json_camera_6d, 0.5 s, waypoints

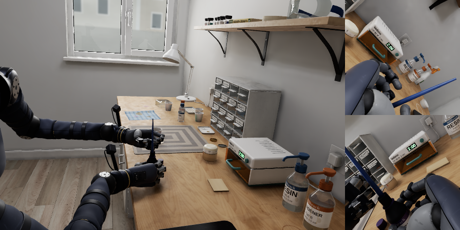R -74 177 962, 13 -5 99, 99 -4 -14, 33, tips 15 21 125, 21 70 126, 4 69 125, -13 65 122, -28 64 110. L -63 94 937, 48 24 -84, -87 5 -48, 15, tips 17 -25 106, 17 -68 108, 7 -43 74, -10 -41 66, -22 -39 59. Camera 495, 7 -96 -28
{"right": {"position": [-0.074, 0.177, 0.962], "rotation": [-0.047, -0.998, -0.041, 0.990, -0.041, -0.136], "gripper": 0.033, "thumb": [0.015, 0.021, 0.125], "index": [0.021, 0.070, 0.126], "middle": [0.004, 0.069, 0.125], "ring": [-0.013, 0.065, 0.122], "little": [-0.028, 0.064, 0.110]}, "left": {"position": [-0.063, 0.094, 0.937], "rotation": [0.072, -0.968, -0.238, -0.873, 0.054, -0.484], "gripper": 0.015, "thumb": [0.017, -0.025, 0.106], "index": [0.017, -0.068, 0.108], "middle": [0.007, -0.043, 0.074], "ring": [-0.010, -0.041, 0.066], "little": [-0.022, -0.039, 0.059]}}

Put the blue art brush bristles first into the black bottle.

{"right": {"position": [-0.074, 0.177, 0.962], "rotation": [-0.046, -0.998, -0.040, 0.990, -0.041, -0.135], "gripper": 0.065, "thumb": [0.015, 0.007, 0.125], "index": [0.021, 0.087, 0.126], "middle": [0.004, 0.086, 0.125], "ring": [-0.013, 0.087, 0.121], "little": [-0.028, 0.086, 0.110]}, "left": {"position": [-0.086, 0.064, 0.973], "rotation": [0.072, -0.969, -0.238, -0.873, 0.054, -0.484], "gripper": 0.016, "thumb": [0.017, -0.026, 0.106], "index": [0.017, -0.068, 0.108], "middle": [0.007, -0.043, 0.075], "ring": [-0.010, -0.041, 0.066], "little": [-0.021, -0.039, 0.059]}}
